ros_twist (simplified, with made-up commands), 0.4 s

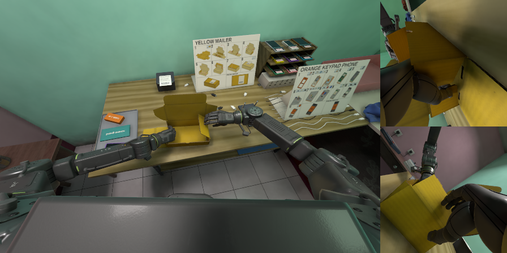R 478 -96 78, 15 69 -71, -21 72 66, 54, tips 13 6 105, 17 73 106, 4 73 106, -10 73 102, -23 75 91. L 457 115 26, 79 10 -60, -8 100 6, 0, tips 14 -34 104, 18 -44 106, 4 -42 105, -10 -41 101, -23 -40 91. Base. Head 1 57. Camera 122 0 608, 54 1 -84, 1 -100 0

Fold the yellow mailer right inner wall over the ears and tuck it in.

right_twist: {linear: {x: -0.003, y: 0.036, z: 0.000}, angular: {x: 0.00, y: 0.00, z: 0.00}}
right_gripper: {position: 0.056}
right_thumb: {thumb_x: 0.000, thumb_y: 0.000, thumb_z: 0.000}
right_index: {index_x: 0.000, index_y: 0.000, index_z: 0.000}
right_middle: {middle_x: 0.000, middle_y: 0.000, middle_z: 0.000}
right_ring: {ring_x: 0.000, ring_y: 0.000, ring_z: 0.000}
right_little: {little_x: 0.000, little_y: 0.000, little_z: 0.000}
left_twist: {linear: {x: 0.000, y: 0.000, z: 0.000}, angular: {x: 0.00, y: 0.00, z: 0.00}}
left_gripper: {position: 0.000}
left_thumb: {thumb_x: -0.003, thumb_y: 0.002, thumb_z: 0.000}
left_index: {index_x: 0.000, index_y: 0.003, index_z: -0.003}
left_middle: {middle_x: 0.000, middle_y: 0.000, middle_z: 0.000}
left_ring: {ring_x: 0.000, ring_y: 0.000, ring_z: 0.000}
left_little: {little_x: 0.000, little_y: 0.000, little_z: 0.000}
cmd_vel: {linear: {x: 0.000, y: 0.000}, angular: {z: 0.000}}
head: {pan: 0.00, tilt: 0.00}
